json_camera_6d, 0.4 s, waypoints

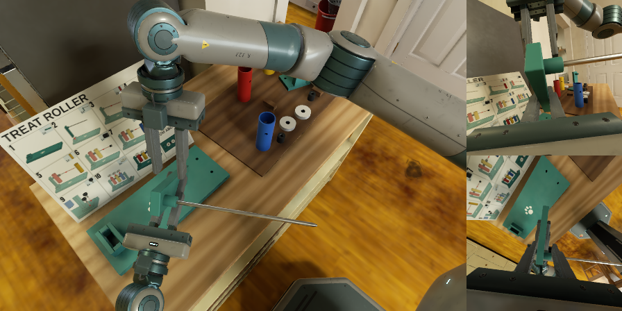R -126 26 543, -8 77 63, 97 19 -11, 39. L -130 54 631, 17 -87 45, 98 14 -10, 20. Base. Camera 1623, 0 -54 -84
{"right": {"position": [-0.126, 0.026, 0.543], "rotation": [0.208, -0.607, 0.767, 0.975, 0.193, -0.112], "gripper": 0.039}, "left": {"position": [-0.130, 0.054, 0.631], "rotation": [-0.023, -0.464, -0.885, 0.984, 0.145, -0.101], "gripper": 0.020}, "base": [0.000, 0.000, 0.000]}

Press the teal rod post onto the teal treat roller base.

{"right": {"position": [-0.124, 0.007, 0.526], "rotation": [0.208, -0.607, 0.767, 0.975, 0.192, -0.112], "gripper": 0.039}, "left": {"position": [-0.184, 0.083, 0.635], "rotation": [-0.099, -0.634, -0.767, 0.993, -0.115, -0.034], "gripper": 0.000}, "base": [0.000, 0.000, 0.000]}
